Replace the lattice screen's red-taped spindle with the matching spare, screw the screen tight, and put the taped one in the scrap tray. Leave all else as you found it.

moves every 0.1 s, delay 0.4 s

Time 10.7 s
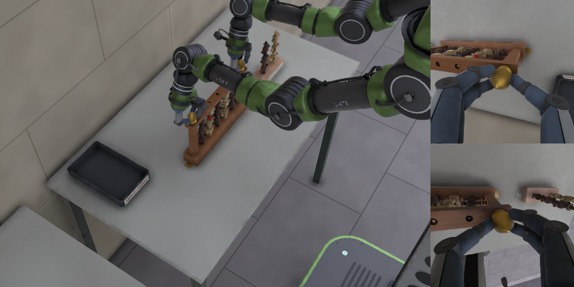C552 R521815583505596527522473594019t500482643i512517645m488517645e599739547 L482815525511596525458527413019t500518644i512482646m488482646e548739469

R506496501500426499500 L505498501500427499500
R506496502500426499500 L504498502501426499500
R505496503501426499500 L504498502501426499500
R504496503501427499500 L503498502501426500500
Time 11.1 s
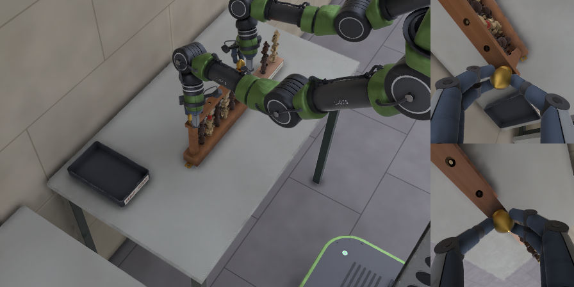C552 R521815584482596521441472576019t500482643i512517645m488518646e598738547 L483815525488596524541527413019t500518644i512482646m488482646e547738470

R503496503501427499500 L502498502501427500500
R502496503501426500500 L501498502501427500500
R501496502501426500500 L501498502502426500500
R501496502501426500500 L500498502502426500500
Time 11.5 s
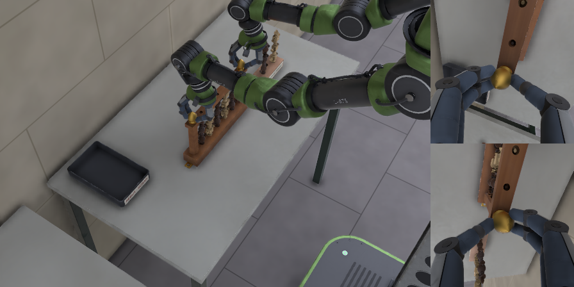C552 R522815584472596500404472501019t500482643i512517645m488518646e597737547 L484815525473596505593527477019t500518644i512482645m488482646e546738470

R500496501501426500500 L499498502501426501500
R500496500501426501500 L499498501501426501500
R499496500501427501500 L498498500501426501500
R499496499501427501500 L498498499501427501500
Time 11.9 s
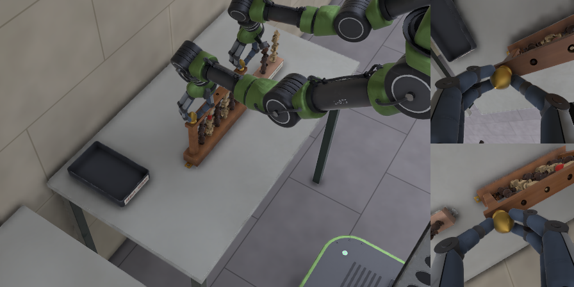C552 R522815585483596478439473426019t500482643i512517645m488518646e598738546 L483815526479596483577527558019t500518644i512482645m488482646e547739469

R499496498500428501500 L498498498501429501500
R500496497500436501500 L499498498501436502500
R500496497500447501500t500522490i500482493m500482492 L499498498501447502500t500479491i500519493m500518493
R501496497500466501500t500508497i500494498m500493498 L500498498500466502500t500493498i500507498m500506498
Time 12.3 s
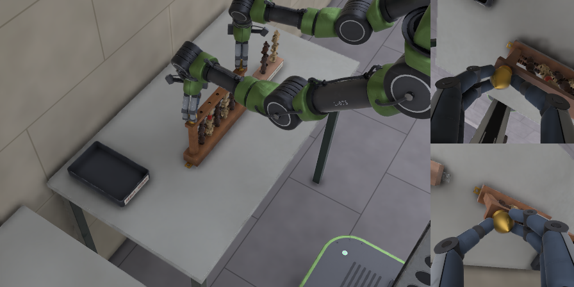C552 R521815585506596473519473406019t500482643i512517645m488518646e599740546 L483815526500596472503528596019t500518644i512482645m488482646e548740469

R502496498500485501500t500499500i500501500m500501500 L501498498500485501500t500501500i500499500m500499500
R503497499500509501500t500498500i500502500m500502500 L502498499500510501500t500502500i500498500m500498500
R503497500499530500500t500498500i500504500m500504500 L503498500500530500500t500503500i500497500m500497500
R504499500499550500500t500498500i500504500m500504500 L504499500500550500500t500503500i500496500m500496500
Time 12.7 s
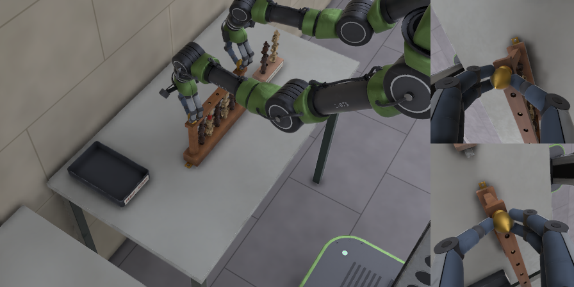C552 R521814585521596484575473439020t500480644i512517646m488518646e600741545 L482814526517596479441527576021t500519644i512481646m488482646e549741468

R504499500499563500500t500494500i500508500m500508500 L505499500500563500500t500507500i500493500m500492500
R505500500500570500500t500492501i500507501 L505499500500570500500t500508500
R504499500501573500500m500505501 L505499499500572500500t500505501
R504499499501573500500t500498501i500503501 L504499498500573500500i500497501
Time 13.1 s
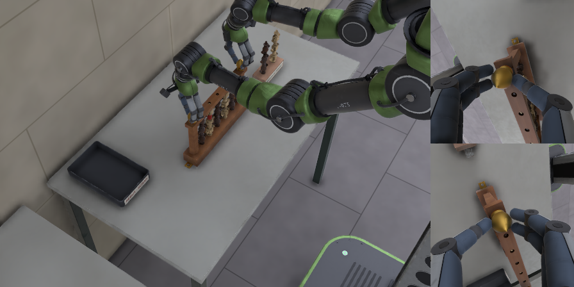C552 R521814585515596478555473421027t500477644i512521646m488521646e600740546 L483814526510596475465527590027t500523644i512478646m488479646e548740468

R504498499501573500500 L504499497500574499500
R504498498500573500500m500501500 L503499497500574499500
R504498497500573499500i500501500 L503498497500573499500m500499501
R503499497500573499500 L502498497500573499500
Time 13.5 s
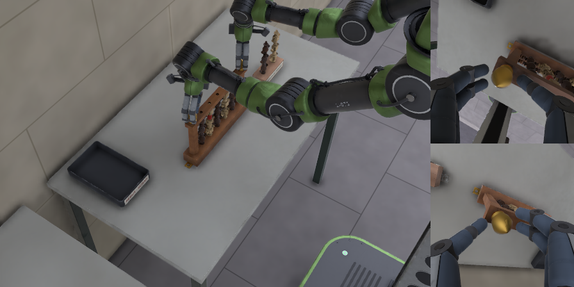C552 R522814585493596474475473407041t500469645i512527647m488528647e599740546 L483814526487596476545528585040t500530645i512473646m488472646e548740469

R502499497500573499500 L502498497500573499500
R502499496500574500500 L501499496500573499500
R502498496500574500500 L501499496500573499500
R502498496499573500500 L500499496499573500500
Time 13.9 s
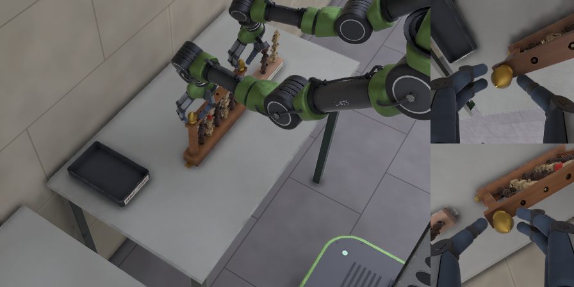C552 R522814584475596489412473461041t500470645i512528647m488528647e598738546 L483814525473596495594528518041t500530645i512471647m488471647e547739469

R501499497499573500500 L500498497499573500500
R500499498499573500500 L500499497499573500500
R499499498499574500500 L499499498499574500500
R499498498499574500500 L499499498499574500500
